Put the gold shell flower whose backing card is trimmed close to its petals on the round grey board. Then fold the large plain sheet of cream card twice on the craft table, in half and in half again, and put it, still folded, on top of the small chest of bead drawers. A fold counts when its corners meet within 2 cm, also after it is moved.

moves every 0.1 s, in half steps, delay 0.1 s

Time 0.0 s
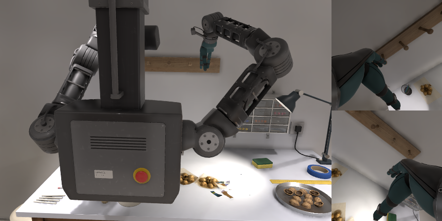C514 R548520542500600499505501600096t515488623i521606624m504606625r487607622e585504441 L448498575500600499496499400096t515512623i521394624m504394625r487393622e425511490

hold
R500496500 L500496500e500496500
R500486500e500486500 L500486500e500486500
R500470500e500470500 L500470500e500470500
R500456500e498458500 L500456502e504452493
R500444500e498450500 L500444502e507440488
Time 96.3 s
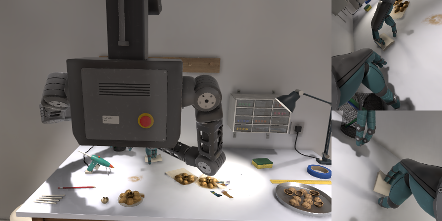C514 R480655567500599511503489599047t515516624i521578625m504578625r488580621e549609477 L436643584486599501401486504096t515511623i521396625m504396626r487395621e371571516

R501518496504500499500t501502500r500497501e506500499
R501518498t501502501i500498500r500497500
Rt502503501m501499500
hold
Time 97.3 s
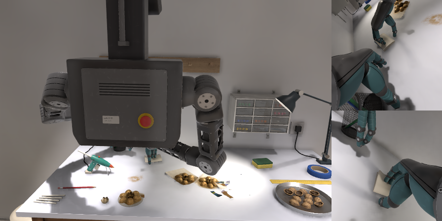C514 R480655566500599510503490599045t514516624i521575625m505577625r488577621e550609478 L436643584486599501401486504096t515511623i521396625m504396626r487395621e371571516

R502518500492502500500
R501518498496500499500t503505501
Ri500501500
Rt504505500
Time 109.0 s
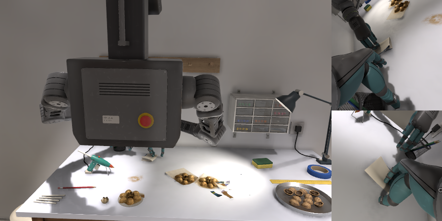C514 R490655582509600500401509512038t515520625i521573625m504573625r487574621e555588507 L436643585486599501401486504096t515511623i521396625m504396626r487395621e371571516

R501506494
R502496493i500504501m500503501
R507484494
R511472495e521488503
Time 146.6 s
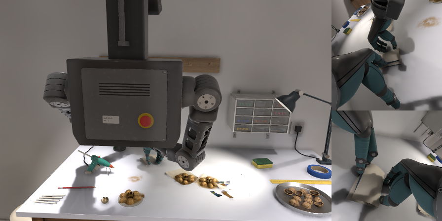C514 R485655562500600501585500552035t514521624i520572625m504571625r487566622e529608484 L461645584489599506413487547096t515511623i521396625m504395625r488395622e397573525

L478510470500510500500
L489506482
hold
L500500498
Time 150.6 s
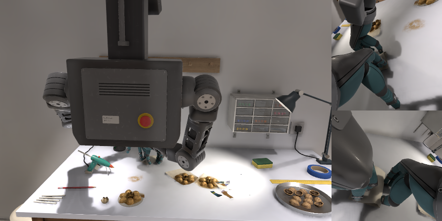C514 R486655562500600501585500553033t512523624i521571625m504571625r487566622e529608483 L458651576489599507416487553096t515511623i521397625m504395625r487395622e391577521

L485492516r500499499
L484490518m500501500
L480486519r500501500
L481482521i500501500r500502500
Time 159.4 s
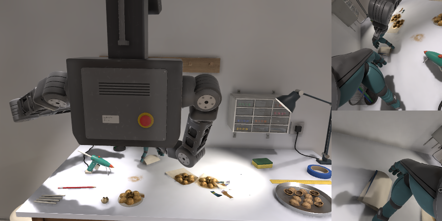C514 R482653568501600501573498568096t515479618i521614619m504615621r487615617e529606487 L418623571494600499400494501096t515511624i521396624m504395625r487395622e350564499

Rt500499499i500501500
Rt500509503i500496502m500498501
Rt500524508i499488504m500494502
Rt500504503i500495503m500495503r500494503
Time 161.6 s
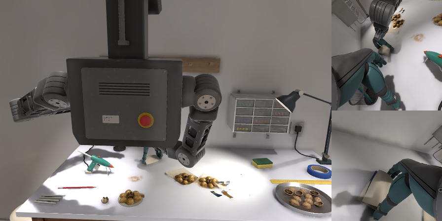C514 R482654568501600501573498568096t515489623i521601625m504601625r488594622e529606487 L418623571494600499400494501096t515511624i521396624m504395625r487395622e350564499

R500470500
R498464500
R498466500
R498476500
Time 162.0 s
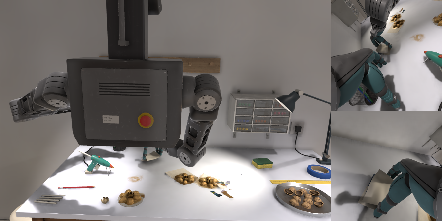C514 R482648568501600501573498568092t515492624i521598625m504601625r488594622e531606489 L418623571494600499400494501096t515511624i521396624m504395625r487395622e350564499

hold
hold
R500500500t500505501
hold
R500506500
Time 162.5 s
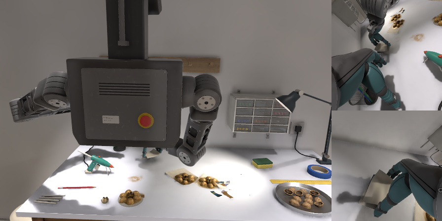C514 R482645568501600501573498568090t515494625i521597626m504601625r488594622e530605489 L418623571494600499400494501096t515511624i521396624m504395625r487395622e350564499

R500518500t500505501r500499500
R500528500
R500532500
R500530500i500497501
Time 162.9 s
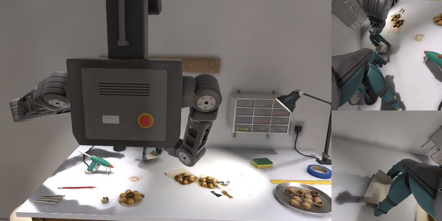C514 R482648568501600501573498568089t515495625i521597626m504601625r488594622e530606488 L418623571494600499400494501096t515511624i521396624m504395625r487395622e350564499

R500526500
R500522500
R500520500m500497500
R502514500
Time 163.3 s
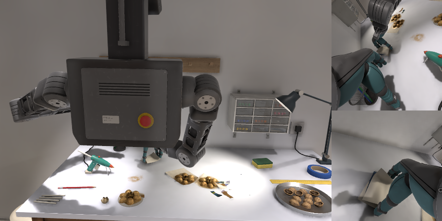C514 R482653568501600501573498568089t515495625i521597626m504600625r488593622e530606488 L418623571494600499400494501096t515511624i521396624m504395625r487395622e350564499

hold
R501506498
hold
hold
R500500500500500500500i500497500
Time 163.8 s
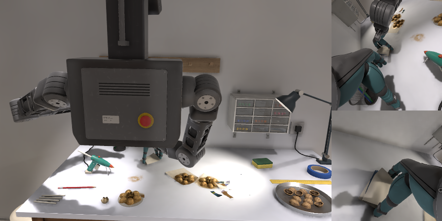C514 R482654568502600502573498568091t515493624i521597626m504601625r488593622e530606487 L418623571494600499400494501096t515511624i521396624m504395625r487395622e350564499

hold
hold
hold
R500500500
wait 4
Rt500504501i501500500m500498501r500502500
Rt500498499i500506499m500503500r500508500
Rt500492497i500511497m500508499r500515498
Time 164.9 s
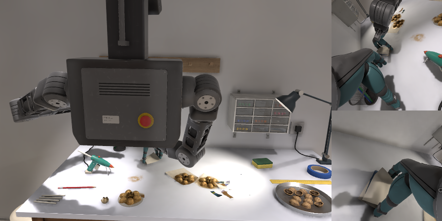C514 R482654568502600502573498568091t515493624i521597625m504601625r488594622e529606488 L418623571494600499400494501096t515511624i521396624m504395625r487395622e350564499

Rt500491497i500511497m500509498r500515498
Rt500492496i500508497
Rt500496498r500504499
Ri500501500
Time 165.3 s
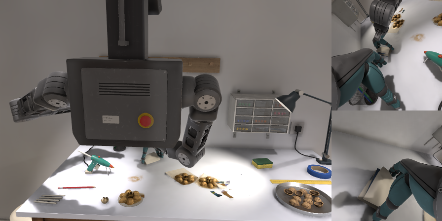C514 R482654568502600502573498568096t515484621i521609622m504610623r488610620e529606487 L418623571494600499400494501096t515511624i521396624m504395625r487395622e350564499

Rt500501500
hold
hold
R506502492 L518506506500504500500
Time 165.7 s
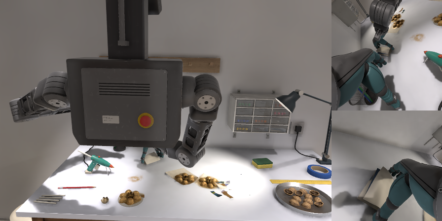C514 R482654568502600502573498568096t515484620i521610622m504611623r487611619e529606487 L418623571494600499400494501096t515511624i521396624m504395625r487395622e350564499

R515504486 L538510513500508500500
R522502480498502500500 L561516520502512500500
R520498481498504500500 L572520525502514501500
R514496482498508500500 L579524528500516502500
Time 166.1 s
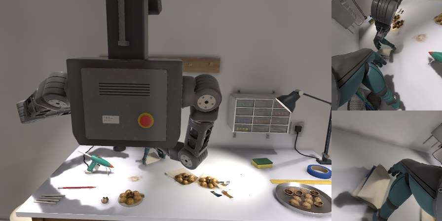C514 R485654566501600501574498567096t515484620i521610622m504611623r487611619e532607485 L426625574494600500400494506096t515511624i521396624m504395625r487395622e354567504

R511496485500512500500 L583524529500518502500
R511494487500514500500 L586524530502518501500
R509494485500514500500 L585524528502518501500
R507494486499512502500 L577522526502516501500
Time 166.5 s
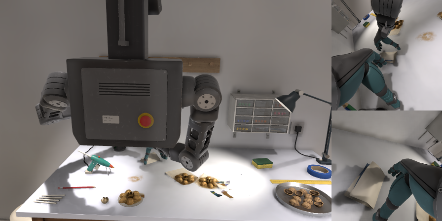C514 R487653563501600501579498561096t515484620i521610622m504611623r487611619e533608483 L442630580493600501402493518096t515511624i521396624m504395625r487395622e369571514

R505496488498512500500 L565518521500514502500e566500535
R502498493 L538512513500508502500
hold
hold
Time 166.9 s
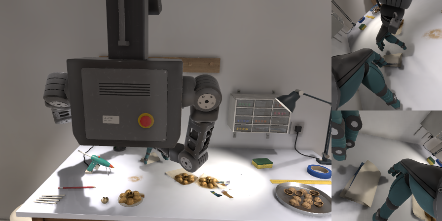C514 R488653561501600500583499556096t515484620i521610622m504611623r487611619e532609482 L454633583492600502404492526096t515511624i521396624m504395625r487395622e382572521

R500500498
hold
R500500502t500509504i500486503m500488502r500488502 L505502503
R499502502 L512506505500502502500
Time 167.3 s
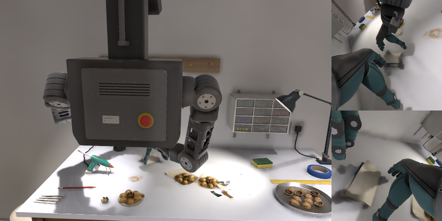C514 R488653560501600500583499556096t515484621i521610622m504611623r487611619e532609482 L453633583492600502404492526096t515511624i521396624m504395625r487395622e382572521

R499504502t500509503i500489502 L519510510
R500502502t500507501i500493501m500487501r500488501 L528514514500504502500
Rt499505500i500494500m500494500r500494500 L531518517
Rt499504500i500494500m500495500r500495500 L533518517502504501500
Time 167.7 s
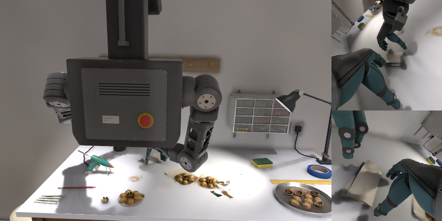C514 R488653561501600500583499556084t516495624i521595625m504594625r488595622e532609482 L457636585491600502404491528096t515511624i521396624m504395625r487395622e387573523

R499502502t500505500i500496500m500497500r500497500 L531518517502504501500
R497504503t500505500 L532518515500504502500
R497508505t500505500 L532518515500504502500
R499508502i500498500 L534518514501504504500
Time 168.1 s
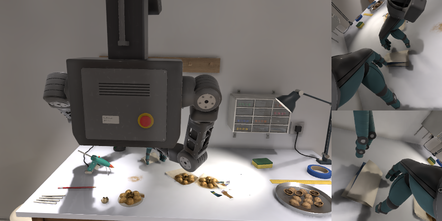C514 R487654561501600500583499556073t515501624i521589625m504590625r488590622e531609483 L464639588490599503405490530096t515511624i521396624m504395625r487395622e396573525

R500510500t500510501i500494500m500497500 L532516513
R500510498t500501500i501500500m500499500 L531514507
R500510500i500502500 L526512504502500500500
Rm500501500 L521510501
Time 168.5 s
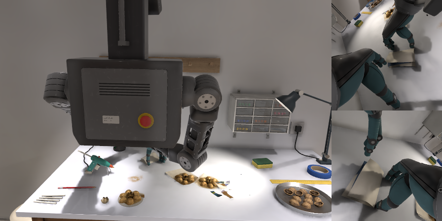C514 R488655561501600500583499556065t515507625i521587625m504588625r488590622e531609482 L470642591489599503406488532096t515511624i521396624m504395625r487395622e406572527

R498508499 L513506501
Rt501497500 L506504499
Rm500501500
hold
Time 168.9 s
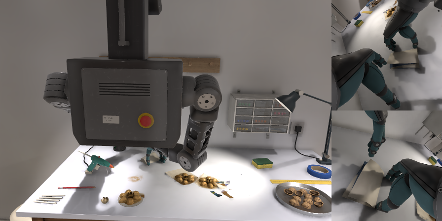C514 R488655562501600500583499556068t514506624i521589625m504589625r488590622e531608482 L473644591489599504406488531096t515511624i521396624m504395625r487395622e409572527

Rt502497500m500501500
hold
Rt502497500 L494504493
L489510488
Rm500501501 L489516490
L495516495
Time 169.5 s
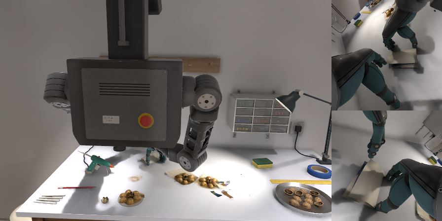C514 R487655562501600500583499556070t515504624i521589625m504589625r488590622e531609482 L472644590489599504406488531096t515511624i521396624m504395625r487395622e408573527

Rm500501501 L500516498
R500506498500500500500 L500516498
L501518498
Rt501500500 L502516500
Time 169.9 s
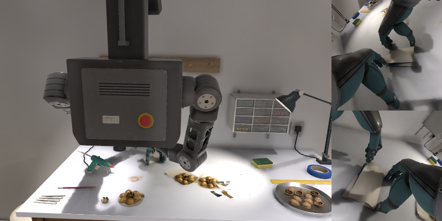C514 R487655562501600500583499556071t515503624i521589625m504589625r488590622e531608483 L471648589489599504406488531096t515511624i521396624m504395625r487395622e408574526

L501514498
L501512498
Rt501501500 L501510496
L505506495i500499500
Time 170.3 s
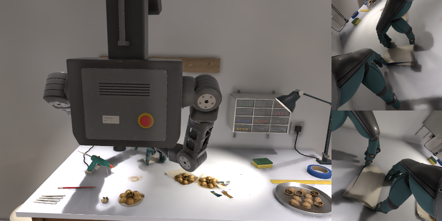C514 R487655562501600500583499556072t515503624i521589625m504589625r488590622e531608483 L471650589489599504406488531096t515511624i521396624m504395625r487395622e410575525

L506504490
Rt501501500 L508502490
Rt500502500 L507500488
Ri501500500 L509500487
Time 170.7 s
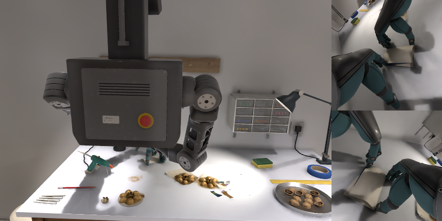C514 R487655562501600500583499556072t515503624i520589625m504590625r488590622e531609483 L472651588489599504406488531096t515511624i520397625m504395625r487395622e410576525

L509500485
Rt500502500m500501500 L511500487
Li502497499
Rt500503500i502500500 Li502497499
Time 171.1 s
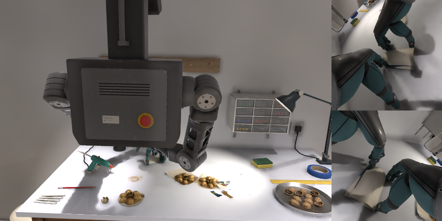C514 R487655562501600500583499556071t515503624i520589625m504590625r488590622e531609483 L474651586489599504406488531096t515511624i520400626m504395625r487395622e408577524

hold
Li503497499
R501506498i502500500
L504500493i503497499
Rt500503501m500500501 L508500490i502498500e497496503
L509502487i502498500
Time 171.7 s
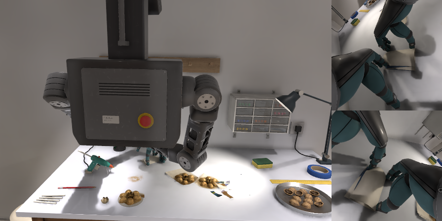C514 R487655562501600500583499556071t515504624i521589625m504590625r488590622e531609482 L475651585489599504406488531096t515511624i521402626m504395625r487395622e408577524

L507502488i502499500
Ri502500500m499500500 L502502493
L496502501
L490500509
